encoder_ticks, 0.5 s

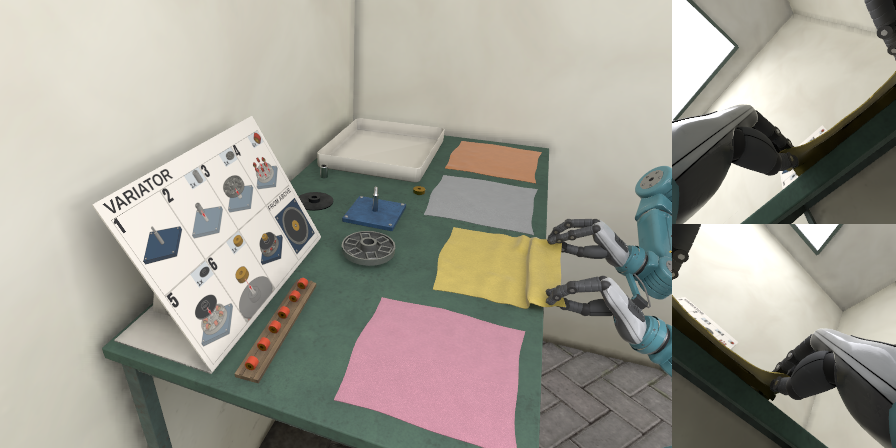R joints 58 35 -100 117 -74 -94 102, 517 -102 28, 96 3 -26, 26 0 96, 0, tips 16 39 125, 23 50 126, 4 49 125. L joints 46 33 -88 116 -80 -89 95, 511 99 28, 97 3 -26, -26 -1 -97, 0, tips 16 -39 125, 22 -51 126, 4 -46 125. Torso joints 159. Base. Camera 598 860 565, 35 -79 -50, -92 -40 0
2710,2451,912,3379,1202,982,3204,0,16,39,125,23,50,126,4,49,125,2576,2421,1049,3368,1132,1038,3134,0,16,-39,125,22,-51,126,4,-46,125,159,0,0,2048

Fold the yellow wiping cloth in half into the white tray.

2808,2481,1009,3550,1464,1008,3047,0,16,58,118,20,38,120,4,44,122,2659,2429,1148,3544,1400,1041,2943,0,17,-58,118,20,-37,120,5,-41,122,159,0,0,2048
